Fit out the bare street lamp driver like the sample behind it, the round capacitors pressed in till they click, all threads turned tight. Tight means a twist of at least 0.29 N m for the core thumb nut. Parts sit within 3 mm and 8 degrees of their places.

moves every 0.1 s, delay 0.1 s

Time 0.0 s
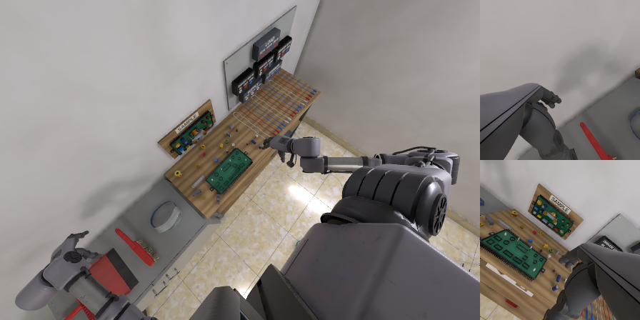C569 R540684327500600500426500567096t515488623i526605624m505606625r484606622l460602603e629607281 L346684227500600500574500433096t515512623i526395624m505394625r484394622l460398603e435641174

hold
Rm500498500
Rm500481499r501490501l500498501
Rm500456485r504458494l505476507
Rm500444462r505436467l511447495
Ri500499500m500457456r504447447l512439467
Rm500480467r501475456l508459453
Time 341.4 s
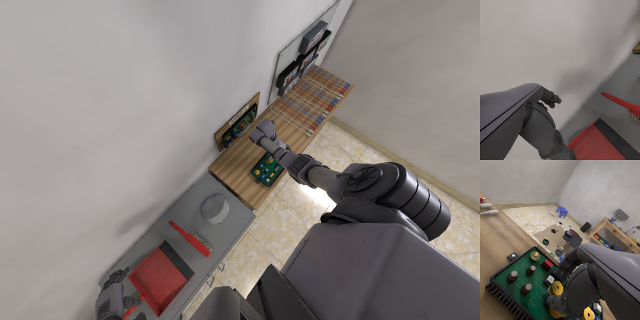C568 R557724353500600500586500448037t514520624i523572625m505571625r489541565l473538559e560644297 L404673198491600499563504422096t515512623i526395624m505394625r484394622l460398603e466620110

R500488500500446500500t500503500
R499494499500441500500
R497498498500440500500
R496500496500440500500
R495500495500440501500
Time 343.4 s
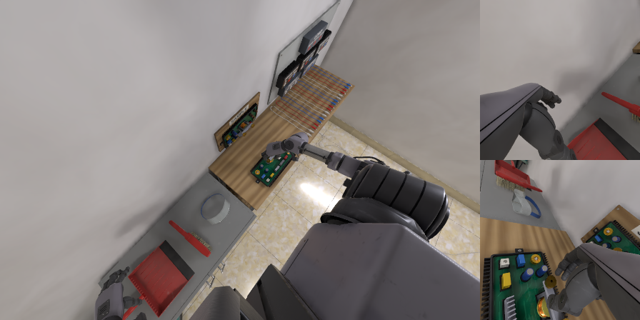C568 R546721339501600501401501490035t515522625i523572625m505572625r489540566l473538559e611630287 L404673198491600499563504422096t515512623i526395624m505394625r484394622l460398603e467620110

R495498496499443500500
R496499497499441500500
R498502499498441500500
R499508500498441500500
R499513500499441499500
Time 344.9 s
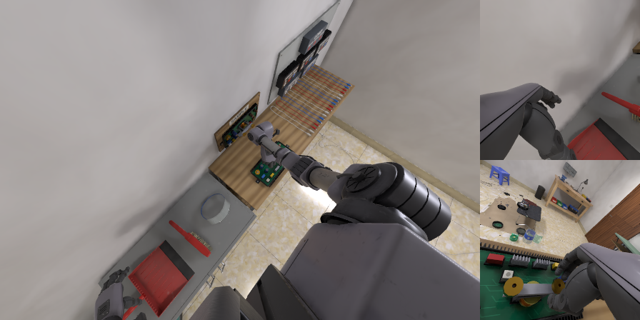C568 R544726338500600500531500405034t515523625i523572625m505571625r489540566l473538559e563645295 L404673198491600499563504422096t515512623i526395624m505394625r484394622l460398603e467620110

R501499500500505500500t500505500m500494500
R500500500500507500500i500496500m500495500
R500500500500510500500t499504500m500495500
R500500500500519500500t499500500i500496501m500495500
R501500500500530500500i500496500m500495500
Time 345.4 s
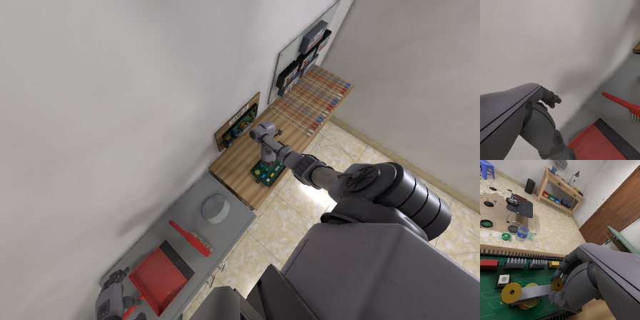C568 R544726338500600500518500402021t515528625i522566625m505563625r489540566l473538559e565644296 L404673198491600499563504422096t515512623i526395624m505394625r484394622l460398603e467620110

R501501500500543500500i500496500m500499500
R501501500500555501500i499494500
R500500500501561501500t501503500i500499500m500497499
R500499500500561501500t501508498i500497499m500494498r500500499l500500499
R499499501500562501500t501513497i500495498m500491497r500500497l500500497
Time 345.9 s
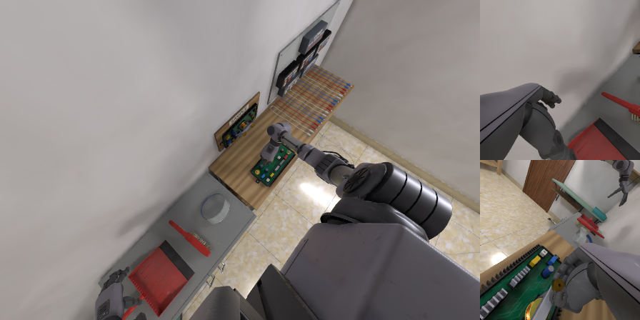C568 R544726337501600500436501423019t515528625i522562626m505563626r489540566l473538559e585640296 L404673198491600499563504422096t515512623i526395624m505394625r484394622l460398603e466620110

R499499502501561501500t501515495i500494497m500490496
R499499501501558501500t501514496i499493498r500500497
R499500501501554501500t501513496r500500497l500500498
R499500501501551501500l500500498
R500499502502548501500r500500497l500500498
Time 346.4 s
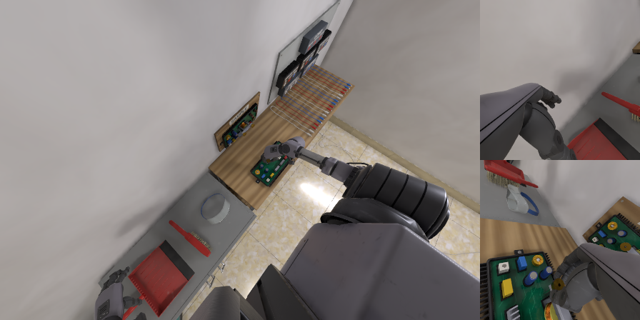C568 R544726338501600499401502516017t515530624i522562625m505562626r489540561l473538556e607635283 L404673198491600499563504422096t515512623i526395624m505394625r484394622l460398603e466620110

R500499502502545501500r500501497l500501498
R500499501501543500500
R500499502501542500500r500501498l500501498
R500499502501543500500
R500499501501546500500r500501498l500501498
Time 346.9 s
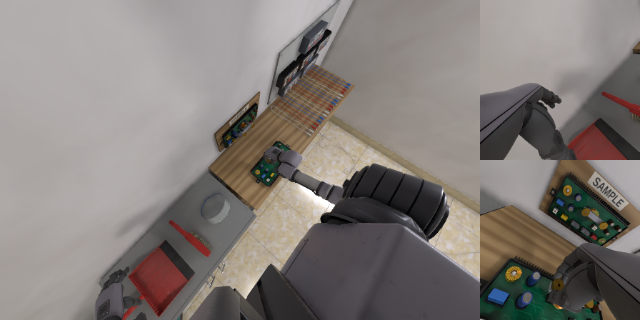C568 R544726338500600499442501582017t515530624i522561625m505561626r488541558l473539553e603641263 L404673198491600499563504422096t515512623i526395624m505394625r484394622l460398603e467620110

R500500502501551499500
R500499502501555499500
R501499502501558499500
R501499502501561499500
R501499501500563499500
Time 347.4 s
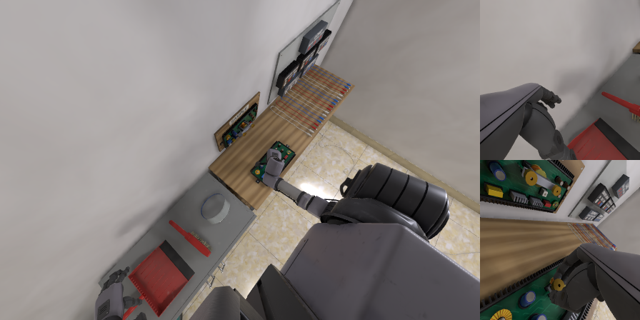C568 R544726338499600500533500594017t515529624i522561625m505561626r488542556l472540551e586649254 L404673198491600498563504422096t515512623i526395624m505394625r484394622l460398603e467620110

R501499501500562500500
R501499501500562499500
R501499501499561499500
R501499500499561500500
R501499500499562500500
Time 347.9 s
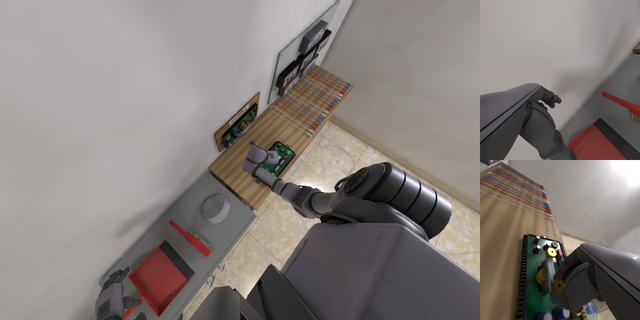C568 R544726338499600501599501512017t514530624i522561625m505561626r488542556l472540551e563652268 L404673198491600499563504422096t515512623i526395624m505394625r484394622l460398603e467620110

R501499500498561500500
R500499500498546500500
R500499500498522500500
hold
hold
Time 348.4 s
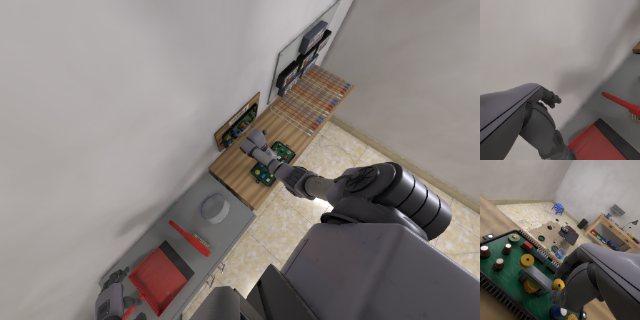C568 R544726338500600500581500441017t514530624i522561625m505562626r488542556l472540551e557649286 L404673198491600499563504422096t515512623i526395624m505394625r484394622l460398603e466620110

R500499500500498500500t501510498i500496499m500494498r500501500
R500499501500494500500t500503499i500499499m500498499r500501500
R500499501500480500500t500499500i500501500m500501500r500499500
R500500501500466500500r500499500
R499500500500452500500t500499500i500501500
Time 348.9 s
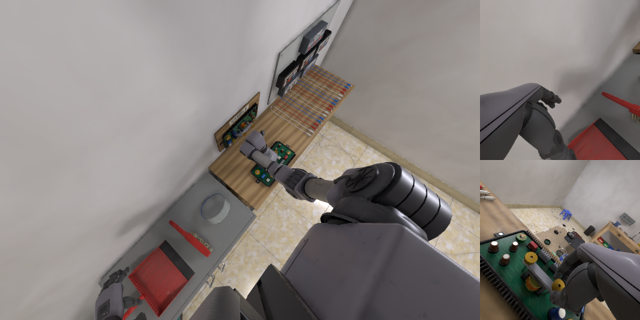C568 R544726338500600500590500457020t514528624i522562625m505563626r488542556l472540551e557649284 L404673198491600499563504422096t515512623i526395624m505394625r484394622l460398603e467620110

R499500500500443500500t500499500i500501500m500501500
R499501499500439500500t500496500i500504500m500503500
R500500500501439500500t500494500i501507500m500508499r500499503l500499503
R500500500501439500500t500496500i501506500r500499505l500499504
R500500499500438500500t500499500m500503499r500499508l500499505
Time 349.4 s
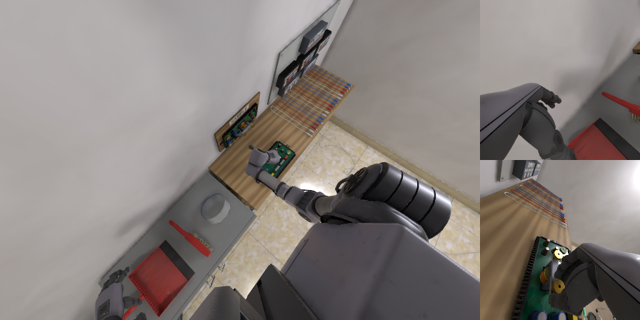C568 R544726339500600500583500556029t514524624i522567625m505568626r488541557l473539553e567653264 L404673198491600499563504422096t515512623i526395624m505394625r484394622l460398603e467620110

R499500499500438501500r500499506l500499505
R499500499500438501500r500500505l500499504
R500500499500440501500
R500500499500442502500
R501499500500446502500r500500501l500500501
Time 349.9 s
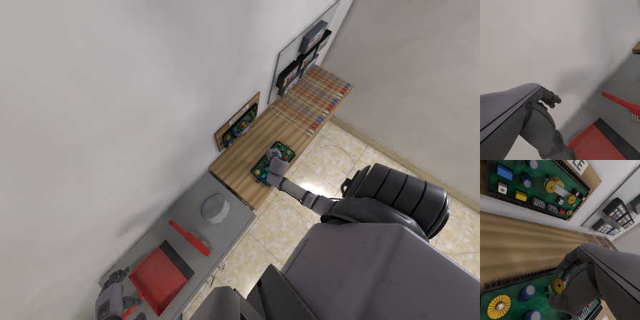C568 R543726338502600499487501599031t514524624i523570625m505570625r489540565l473538559e590647255 L404673198491600499563504422096t515512623i526395624m505394625r484394622l460398603e466620110

R501499500500454502500
R500499500500457501500
R500500500500458501500
R500500500499458501500
R500500500499456501500
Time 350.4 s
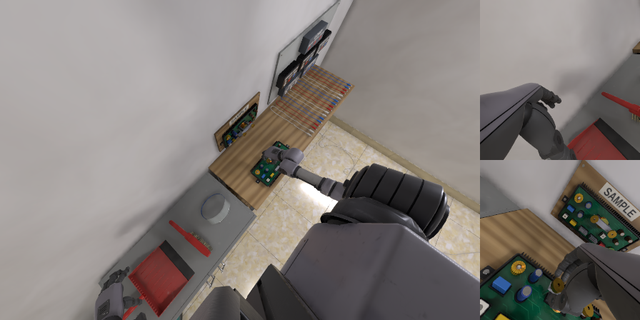C568 R544727338501600501418501558031t514524624i523570625m505570625r489540566l473538560e605640266 L404673198491600499563504422096t515512623i526395624m505394625r484394622l460398603e466620110

R500499500499455500500
R500498500499452501500
R500498500498447501500
R500498501498442501500
R499498500498440500500
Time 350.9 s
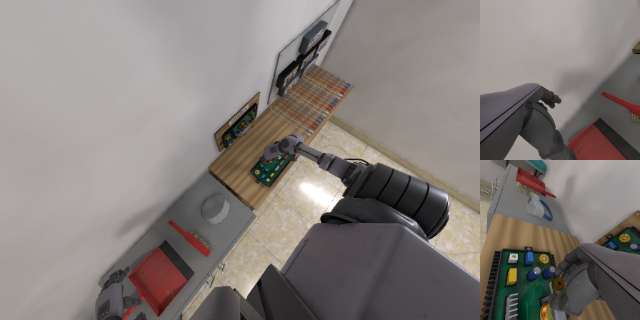C568 R544727338501600502403501474031t514524624i523570625m505570625r489540566l473538560e605635287 L404673198491600499563504422096t515512623i526395624m505394625r484394622l460398603e466620110

R499499499498439500500
R500499500498438499500
R500499500499438499500
R499499500499439499500
R499499500499439499500
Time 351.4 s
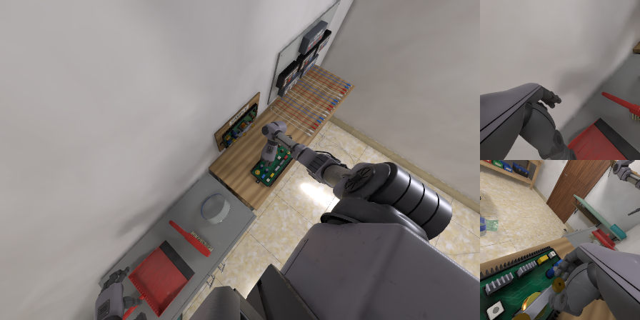C568 R545727338499600501480501402031t514524624i523570625m505570625r489540566l473538560e578642297 L404673198491600499563504422096t515512623i526395624m505394625r484394622l460398603e467620110

R499499500499453498500
R499499500499477498500
hold
R501499500500499499500
R500500499
